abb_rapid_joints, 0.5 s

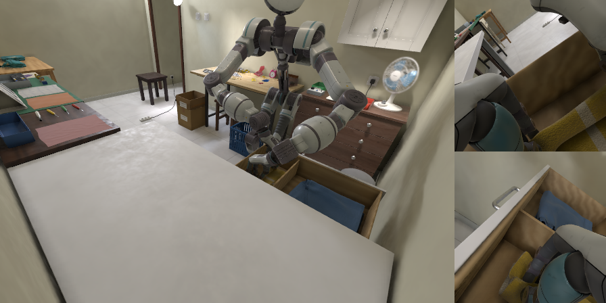R joints 84 4 -91 81 66 -48 -12, 557 327 67, 0 -3 -100, 1 100 -3, 5, tips 23 50 152, 29 74 154, 5 76 154. L joints 74 49 -62 71 107 -67 -85, 723 331 71, 1 -3 -100, 0 100 -3, 4, tips 22 -38 153, 28 -63 155, 5 -62 156. Torso joints 451. Base. Camera 1442 705 736, -65 -52 -55, -65 76 5
T_ROB_R: MoveAbsJ [84.0,3.6,-91.3,81.4,65.8,-48.0,-12.4], vmax, fine, tool0;
T_ROB_R: g_MoveTo 5.1;
T_ROB_R: Set_thumb [23.1,49.8,152.0];
T_ROB_R: Set_index [29.4,74.3,153.8];
T_ROB_R: Set_middle [5.2,76.3,154.2];
T_ROB_L: MoveAbsJ [73.9,49.3,-62.5,71.2,106.6,-67.3,-85.2], vmax, fine, tool0;
T_ROB_L: g_MoveTo 4.2;
T_ROB_L: Set_thumb [21.7,-37.9,152.6];
T_ROB_L: Set_index [27.8,-62.9,154.9];
T_ROB_L: Set_middle [4.5,-62.0,155.5];
Set_torso [450.5];
Set_base [0.0,0.0,0.0];

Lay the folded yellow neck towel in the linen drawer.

T_ROB_R: MoveAbsJ [85.3,2.6,-93.0,80.7,66.1,-50.0,-10.9], vmax, fine, tool0;
T_ROB_R: g_MoveTo 0.0;
T_ROB_R: Set_thumb [24.0,71.7,143.0];
T_ROB_R: Set_index [28.9,60.6,149.4];
T_ROB_R: Set_middle [6.2,67.2,151.2];
T_ROB_L: MoveAbsJ [73.8,48.9,-62.9,70.1,109.1,-66.6,-87.2], vmax, fine, tool0;
T_ROB_L: g_MoveTo 0.0;
T_ROB_L: Set_thumb [23.6,-63.5,144.6];
T_ROB_L: Set_index [28.7,-43.3,146.6];
T_ROB_L: Set_middle [6.1,-52.0,149.7];
Set_base [0.1,0.0,0.0];
